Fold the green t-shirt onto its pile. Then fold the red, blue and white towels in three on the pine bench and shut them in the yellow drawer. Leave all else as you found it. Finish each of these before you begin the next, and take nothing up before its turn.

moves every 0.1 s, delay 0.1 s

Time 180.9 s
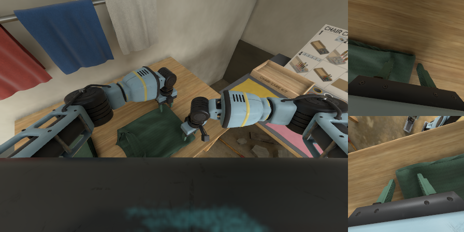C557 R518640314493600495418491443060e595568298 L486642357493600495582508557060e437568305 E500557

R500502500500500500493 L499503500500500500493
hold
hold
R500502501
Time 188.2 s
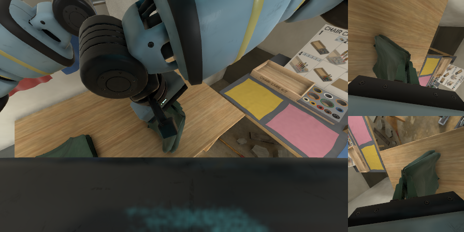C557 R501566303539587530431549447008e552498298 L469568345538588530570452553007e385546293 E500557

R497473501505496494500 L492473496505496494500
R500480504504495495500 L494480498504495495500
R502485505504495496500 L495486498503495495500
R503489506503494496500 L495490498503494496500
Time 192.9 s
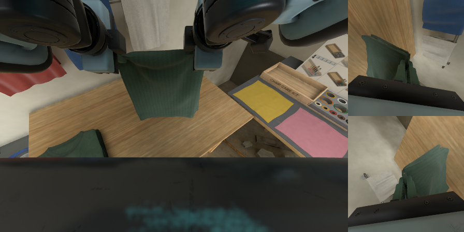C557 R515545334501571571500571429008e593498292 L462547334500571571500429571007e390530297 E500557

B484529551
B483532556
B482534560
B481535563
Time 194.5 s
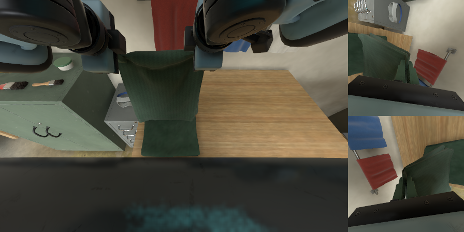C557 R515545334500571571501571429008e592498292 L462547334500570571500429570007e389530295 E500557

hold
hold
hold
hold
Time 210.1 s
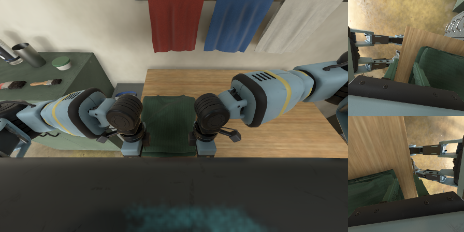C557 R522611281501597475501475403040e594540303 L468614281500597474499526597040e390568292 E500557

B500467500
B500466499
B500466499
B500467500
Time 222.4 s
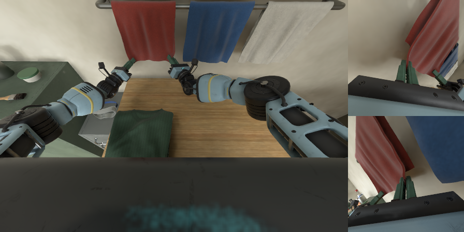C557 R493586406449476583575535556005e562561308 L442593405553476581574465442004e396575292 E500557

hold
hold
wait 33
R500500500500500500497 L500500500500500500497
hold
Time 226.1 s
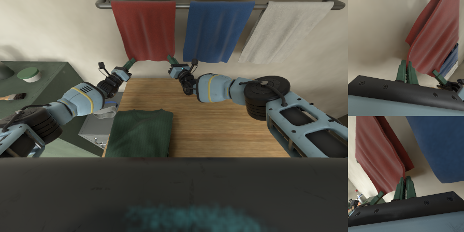C557 R493586406449476583575535556005e562561308 L442593405553476581574465442004e396575292 E500557

hold
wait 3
L500500499
R500500497 L500499497
R500500493 L500498494
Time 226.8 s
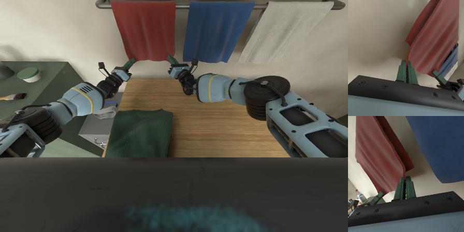C557 R493586406449476583575535556004e562561308 L443593405553476581574465442003e396575292 E500557

R500499487 L499496488
R500499481e515492501 L499494482
R500497475 L500491475
R499494470 L500487470
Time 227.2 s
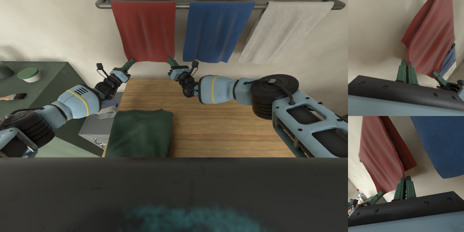C557 R493586400450476583575535556004e567560308 L442592400553476582574465442003e390576287 E500557

R499491465 L500484467
R499487463500499501500e523488499 L500480465
R500484464499499501500e521485499 L500478465499501500500
R499482466498499500500e519484498 L499476466498501500500
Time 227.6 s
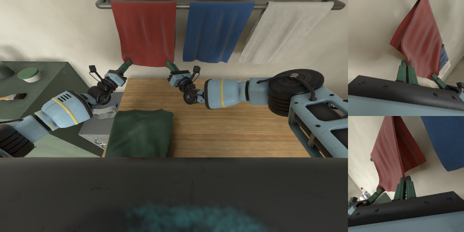C557 R493582386450476583575535556004e577555307 L442585387553476582574466442003e378577276 E500557

R499476468496500500500e518480498 L499472467497501500500
R499472469495500500500e517477498 L500470468496501500500e479491475
R499469471496500500500e515476497 L501469470495501500500e480484479
R500465475496500501500e512475497 L500468473495500500500e480472485
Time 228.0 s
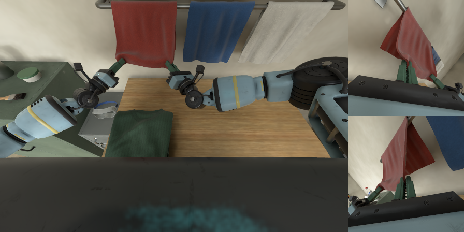C557 R492573372449481584575538554004e585547307 L441573373553480582574463443003e369574264 E500557

R499464478496500501500e511472496 L500467476495500500500e481464489
R500463481495500500500 L500467479495500500500e484463491
R500461484495500500500 L499464484495500500500e487465492
R501462488495500500500 L500464487495500500500e490466494
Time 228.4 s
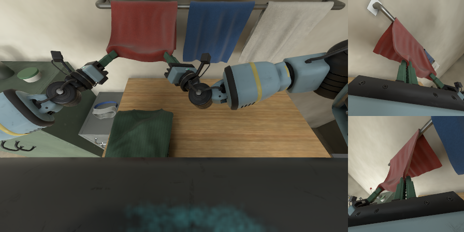C557 R492557362449486585575541552004e590535305 L442558362553486583574459446003e361561259 E500557

R500461490496500500500 L500462489496500500500e493466495
R501459491496500500500 L500461490496500500500
R501458492496501501500 L500459491495500500500
R501457493496501500500 L501458492495500499500
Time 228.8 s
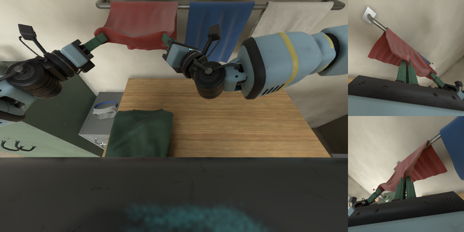C557 R492540357449491585575544549004e593521302 L442542357554491584574457448003e357546256 E500557

R501456494496500500500 L501457494495500499500
R502456497496500500500e505466483 L501457496495500500500e500484500
R503457499496500500500e503467482 L502457498495500500500e503471501
R502458501495500500500e502469482 L503458499495500500500e505464499
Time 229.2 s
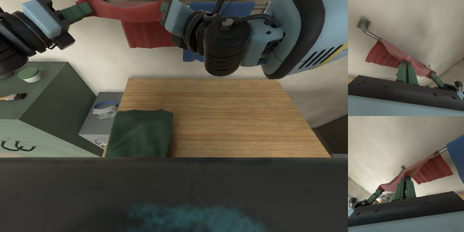C557 R493522354449496586575547547004e595508296 L442523354553496584574453451003e357536255 E500557

R502457502495501500500 L502451501496499500500
R503458504496501501500 L502454503495499500500
R503458505496500501500 L503457504495500500500
R504458507496500500500e499484488 L503458505496500500500e510478509
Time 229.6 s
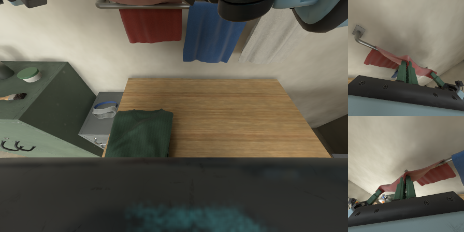C557 R494503355449502586575550543004e595495288 L443505355553502585574450455003e359522256 E500557

R503457506496501500500e498491493 L503457505496500500500e510485514
R503458506495501500500e497496498 L503458505495500500500e512485515
R503458505496500500500e495496499 L503458504496500500500
R504457504497500501500e493494499 L504456503497500500500e515483514
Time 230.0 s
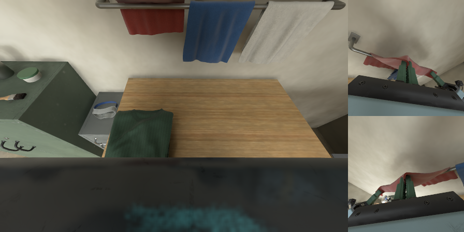C557 R495485357449508586575553540004e595491285 L444487357553508584574447458003e364513261 E500557

R504458504497500501500e491495501 L504458503497500500500
R504457504497500500500e488495502 L504458504497500499500
R504459505497501500500e485496504 L504457503497499499500e520481515
R505459504497501500500 L505459503497499500500e523483518
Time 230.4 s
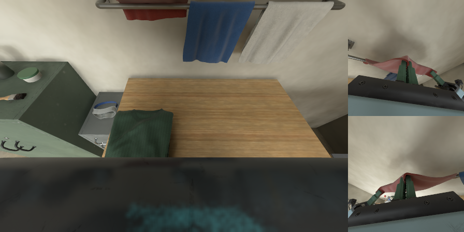C557 R497467359449512585575555538004e591488285 L446469359554511584574445460003e371505267 E500557

R505462504497501501500 L504461503497500500500e523481513
R504466503497501501500 L504466503498500500500
R503471502 L503471501499499500500
R503477501499500500500 L502477501499499500500
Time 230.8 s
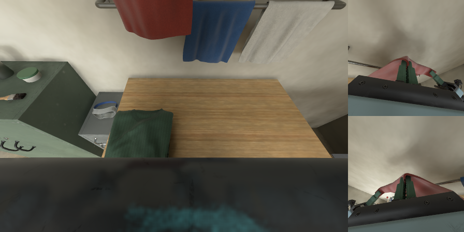C557 R499451360449516585575557534004e583484284 L448452360554515583574443463003e381497272 E500557

R502485502499500500500 L501484501e512493507
R501490502 L502490501499500500500e509498507
R500495501
hold
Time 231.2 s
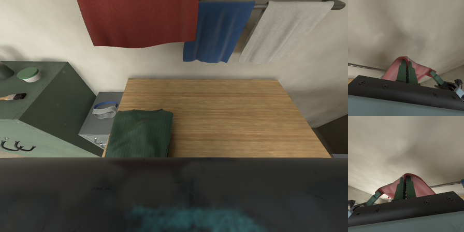C557 R499444361449517584575557534004e579482284 L449445361553517583574443464003e386493275 E500557

hold
hold
hold
hold
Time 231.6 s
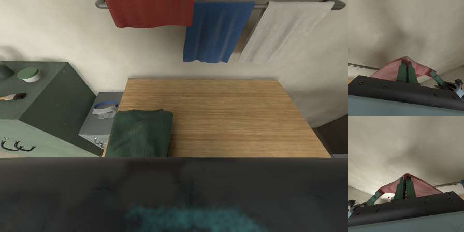C557 R499443361449517584575557534004e579482284 L449445361553517583574443464003e387493275 E500557

hold
hold
hold
hold
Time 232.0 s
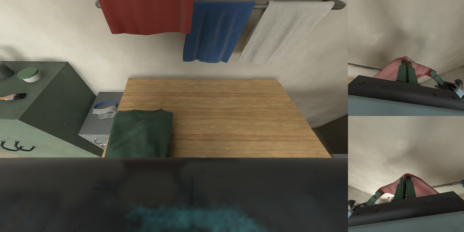C557 R499443361449517584575557534004e579482284 L449445361553517583574443464003e387493275 E500557

B497498500
B492494500
B486488500
B480483499
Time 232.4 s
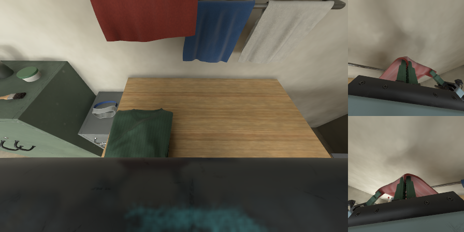C557 R499444361449517584575557534004e579482283 L449445361553517583574443464003e387493275 E500557

L503498497 B474478499
B469474499
B465470499
B462467499
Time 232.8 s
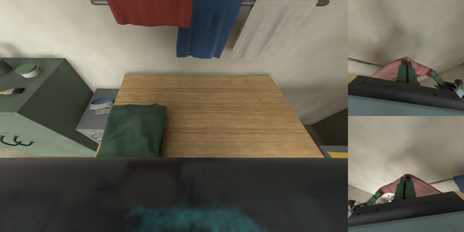C557 R499443361449517584575557534004e579482283 L449445361553517583574443464003e387493275 E500557

B459465499
B457464498
B457463498
B457464499
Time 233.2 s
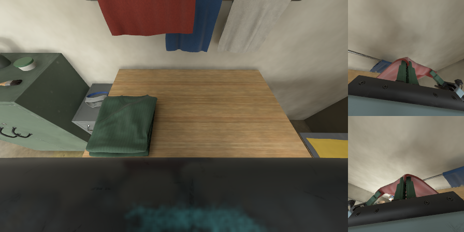C557 R499443361449517584575557534004e579482284 L449445361553517583574443464003e387493275 E500557

B458465499
B460466499
B463468499
B467472499
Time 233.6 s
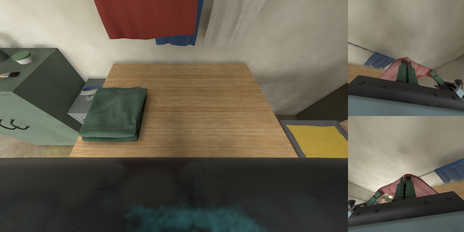C557 R499443361449517584574557534004e579482284 L449445361553517583574443464003e387493276 E500557

B472476499
B477480499
B482485499
B488490499
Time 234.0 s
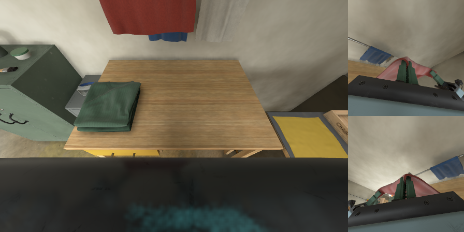C557 R499443361449516584574557534004e578482284 L449445361553517583574443464003e386493276 E500557

hold
hold
hold
hold
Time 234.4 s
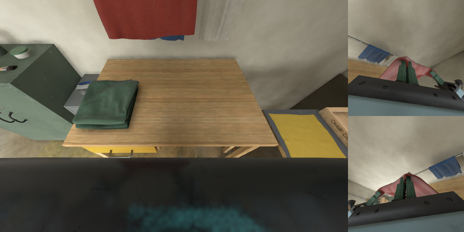C557 R499443361449516584574557534004e578482284 L449445361553517583574443464003e386493276 E500557

hold
hold
hold
hold
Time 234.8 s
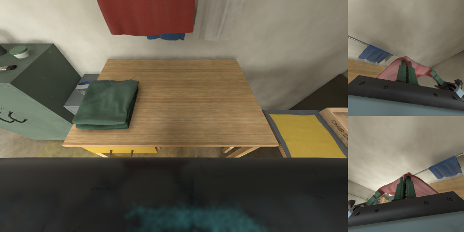C557 R499443361449517584574557534004e579482284 L449445361553517583574443464003e387493276 E500557

hold
hold
hold
hold
